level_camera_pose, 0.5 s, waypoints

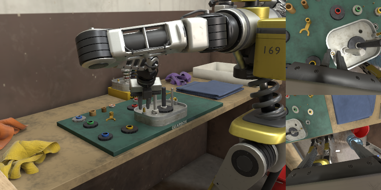R 363 89 1241, 0 100 0, 72 0 70, 110. L -6 337 997, -8 90 44, 98 0 17, 19. Base. Camera 1228, -1 28 96, 100 3 0
R591522560500600500572500570110 L499584499492590544598500517019 B500500500

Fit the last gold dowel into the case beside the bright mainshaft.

L498582500498599510598500517019
